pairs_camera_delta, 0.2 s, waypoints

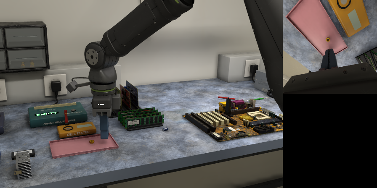R -103 111 882, -1 95 30, -1 -30 95, 2. Camera 404, 1 -95 -30

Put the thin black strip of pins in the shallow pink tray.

position x=-3 y=+11 z=+3 rotation rx=+0.1 ry=-1.6 rz=-0.1 grip=-2
